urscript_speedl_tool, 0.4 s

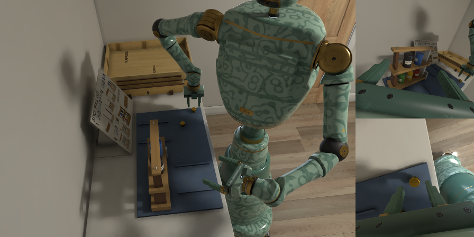R 51 1180 1320, 1 100 0, 100 -1 4, 48. L 100 920 672, -83 11 54, 55 1 84, 110. Base. Camera 1250, -2 70 72, 100 3 0

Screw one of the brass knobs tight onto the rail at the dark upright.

speedl(in_tool([-0.003, -0.001, 0.037, 0.00, 0.00, 0.00]), a=5) # right
rq_move(143) # right
speedl(in_tool([0.000, 0.000, 0.000, 0.00, 0.00, 0.00]), a=5) # left
rq_move(0) # left
set_base([0.000, 0.000, 0.000])
